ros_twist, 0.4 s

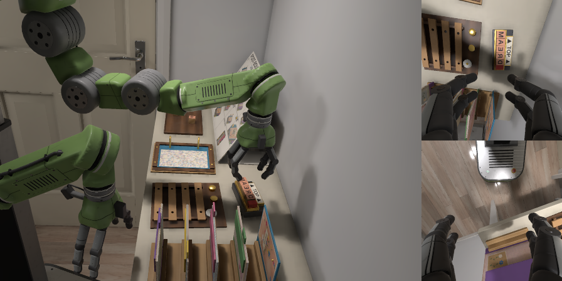R 377 -95 101, 0 0 -100, 0 100 0, 126, tips 18 -74 147, 18 74 147, -18 74 147, -18 -74 147. L 626 215 162, 1 0 -100, 87 49 1, 53, tips 18 35 147, 18 -34 147, -18 -34 147, -18 34 147. Base. Camera 715 -569 743, -21 82 -54, 95 30 8

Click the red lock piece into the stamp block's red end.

right_twist: {linear: {x: -0.001, y: 0.000, z: 0.000}, angular: {x: 0.00, y: 0.00, z: 0.00}}
right_gripper: {position: 0.126}
right_thumb: {thumb_x: 0.000, thumb_y: 0.000, thumb_z: 0.000}
right_index: {index_x: 0.000, index_y: 0.000, index_z: 0.000}
right_middle: {middle_x: 0.000, middle_y: 0.000, middle_z: 0.000}
right_ring: {ring_x: 0.000, ring_y: 0.000, ring_z: 0.000}
left_twist: {linear: {x: -0.182, y: -0.010, z: 0.028}, angular: {x: 0.00, y: 0.00, z: 0.00}}
left_gripper: {position: 0.053}
left_thumb: {thumb_x: 0.000, thumb_y: -0.003, thumb_z: 0.001}
left_index: {index_x: 0.000, index_y: 0.003, index_z: 0.000}
left_middle: {middle_x: 0.000, middle_y: 0.004, middle_z: 0.000}
left_ring: {ring_x: 0.000, ring_y: -0.005, ring_z: 0.001}
cmd_vel: {linear: {x: 0.000, y: 0.000}, angular: {z: 0.000}}
